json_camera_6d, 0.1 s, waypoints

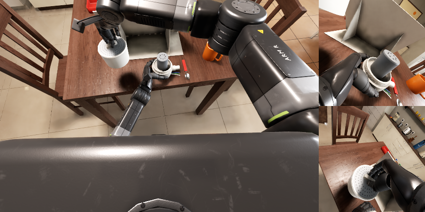R -195 -253 553, 0 37 93, -64 -71 29, 8, tips 16 36 124, 22 59 126, 4 59 125, -13 57 121, -28 56 109. L 8 -198 736, 76 -37 53, 58 76 -30, 96, tips 3 8 122, 23 -105 123, 5 -103 125, -13 -120 113, -28 -116 93. Base. Camera 656, 0 -37 -93
{"right": {"position": [-0.195, -0.253, 0.553], "rotation": [-0.768, 0.596, -0.236, -0.641, -0.711, 0.289], "gripper": 0.008, "thumb": [0.016, 0.036, 0.124], "index": [0.022, 0.059, 0.126], "middle": [0.004, 0.059, 0.125], "ring": [-0.013, 0.057, 0.121], "little": [-0.028, 0.056, 0.109]}, "left": {"position": [0.008, -0.198, 0.736], "rotation": [0.291, -0.538, -0.791, 0.581, 0.756, -0.301], "gripper": 0.096, "thumb": [0.003, 0.008, 0.122], "index": [0.023, -0.105, 0.123], "middle": [0.005, -0.103, 0.125], "ring": [-0.013, -0.120, 0.113], "little": [-0.028, -0.116, 0.093]}, "base": [0.000, 0.000, 0.000]}

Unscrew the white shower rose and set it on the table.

{"right": {"position": [-0.217, -0.226, 0.614], "rotation": [-0.763, 0.602, -0.236, -0.647, -0.709, 0.280], "gripper": 0.000, "thumb": [0.017, 0.062, 0.113], "index": [0.020, 0.042, 0.119], "middle": [0.004, 0.053, 0.122], "ring": [-0.012, 0.054, 0.120], "little": [-0.028, 0.056, 0.109]}, "left": {"position": [0.007, -0.198, 0.736], "rotation": [0.291, -0.539, -0.791, 0.581, 0.756, -0.301], "gripper": 0.082, "thumb": [0.006, -0.026, 0.123], "index": [0.021, -0.083, 0.125], "middle": [0.004, -0.088, 0.125], "ring": [-0.013, -0.120, 0.113], "little": [-0.028, -0.117, 0.093]}, "base": [0.000, 0.000, 0.000]}
